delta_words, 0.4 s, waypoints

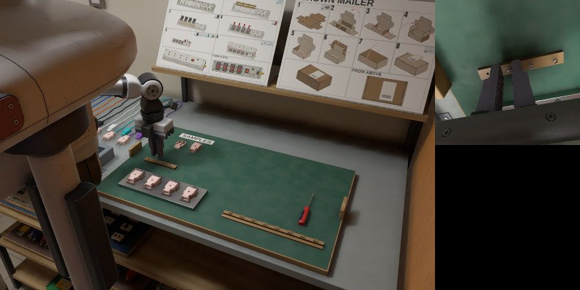R -192 651 986, 1 100 0, 90 -1 -44, 13. Base. Camera 1505, 0 54 84, 100 0 0

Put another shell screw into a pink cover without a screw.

R left 2 down 14 near 2 ccw 1 B500500500
